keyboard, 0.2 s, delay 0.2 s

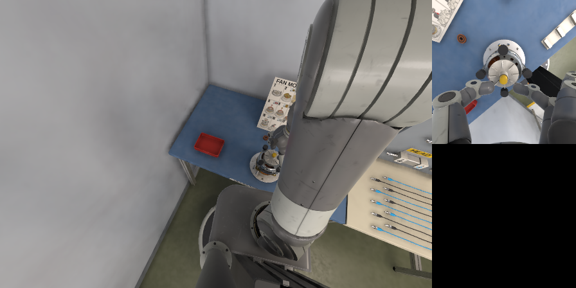R 271 689 319, -1 100 0, 31 0 -95, 34, tips 0 -30 158, 30 122 159, 0 27 160, -30 122 160. Base. Camera 873, 0 88 47, 100 0 0

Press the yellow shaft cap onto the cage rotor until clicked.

> a2 r21 s8
